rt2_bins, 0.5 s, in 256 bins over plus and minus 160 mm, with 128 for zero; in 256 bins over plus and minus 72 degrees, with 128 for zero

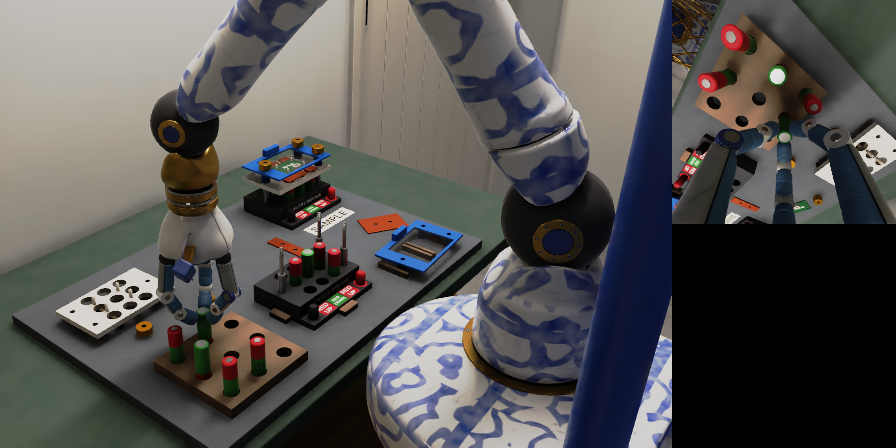R 430 163 84, -1 0 -100, 99 16 -1, 15, tips 0 -14 147, 14 8 147, -15 9 147. Base. Camera -161 666 630, 53 -70 -48, -79 -61 2

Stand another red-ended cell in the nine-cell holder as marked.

0 128 128 130 128 128 128 255 128 140 121 113 119 117 142 120 119 128 128 128
